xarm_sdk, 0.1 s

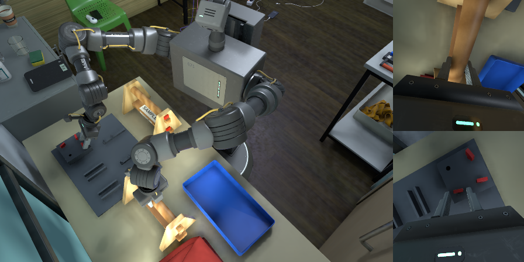R 589 -306 863, 45 -21 -87, -41 -91 0, 38. L 613 132 920, -1 0 -100, -98 18 1, 32. Base. Camera 810 467 1880, -45 -34 -83, -60 80 0
right.set_servo_cartesian([589.4, -305.6, 863.1, 179.7, -29.6, -24.3])
right.set_gripper_position(290)
left.set_servo_cartesian([613.4, 132.2, 919.6, 179.7, 0.0, -100.5])
left.set_gripper_position(250)
base.move(0.0, 0.0, 0.0)

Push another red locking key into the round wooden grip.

right.set_servo_cartesian([589.5, -305.7, 853.9, 179.7, -29.6, -23.8])
left.set_servo_cartesian([613.6, 132.1, 918.5, 179.7, 0.0, -100.5])
left.set_gripper_position(177)
